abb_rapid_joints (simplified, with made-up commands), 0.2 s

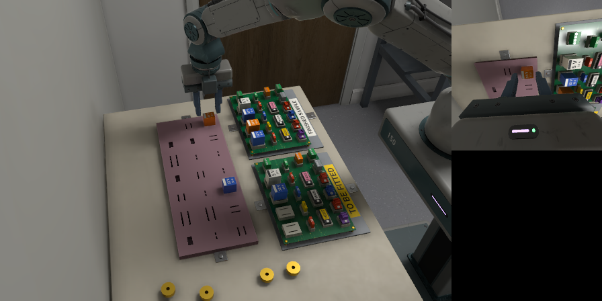R joints -4 53 -46 90 44 57 34, 575 -243 47, 0 1 -100, -100 0 0, 38. Torso joints 550. Base. Camera 711 566 730, -15 -69 -71, -98 22 0
MoveAbsJ [-3.9,52.6,-46.2,89.5,43.7,57.4,34.2], v10, fine, tool0;
g_MoveTo 37.6;
Set_torso [549.8];
Set_base [0.0,0.0,0.0];

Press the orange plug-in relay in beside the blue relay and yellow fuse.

MoveAbsJ [-3.9,52.6,-46.2,89.7,43.7,57.3,34.2], v10, fine, tool0;
Set_base [0.1,0.0,0.0];
